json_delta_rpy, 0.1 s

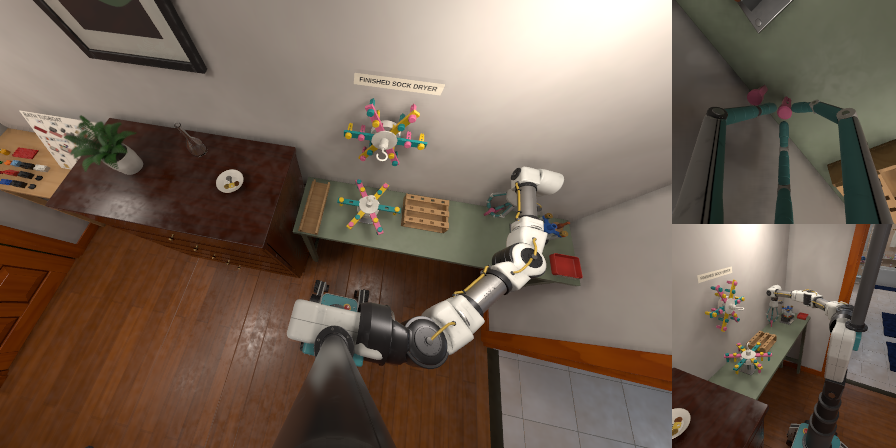R 663 -640 867, 10 -1 -99, -42 91 -6, 26, tips 0 -19 199, 17 10 199, -17 10 199. Base. Camera 64 0 1852, 35 8 -93, 21 -98 -1

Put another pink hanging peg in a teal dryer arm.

{"arm": {"position": {"x": 0.1, "y": -0.2, "z": -0.4}, "grip": 0.10, "thumb": {"thumb_x": 0.0, "thumb_y": 1.9, "thumb_z": 0.0}, "index": {"index_x": -1.5, "index_y": -0.8, "index_z": 0.0}, "middle": {"middle_x": 1.4, "middle_y": -0.7, "middle_z": 0.0}}}
